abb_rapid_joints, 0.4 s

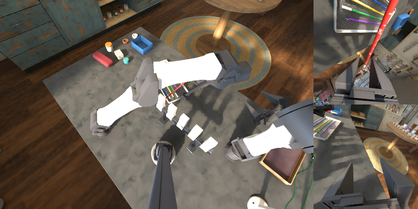R joints -64 -10 149 44 21 56, 280 -360 122, 84 42 -35, 55 -69 48, 75. L joints 68 52 37 81 140 14, 346 -82 132, 75 19 -63, 45 56 70, 31. Camera -96 11 627, 47 8 -88, 17 -99 0
T_ROB_R: MoveAbsJ [-64.5,-10.4,149.1,44.5,20.5,56.1], vmax, fine, tool0;
T_ROB_R: g_MoveTo 75.0;
T_ROB_L: MoveAbsJ [68.2,52.2,37.4,81.4,140.0,14.2], vmax, fine, tool0;
T_ROB_L: g_MoveTo 31.5;

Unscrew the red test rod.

T_ROB_L: MoveAbsJ [62.3,35.4,60.5,63.5,116.7,13.8], vmax, fine, tool0;
T_ROB_L: g_MoveTo 37.0;
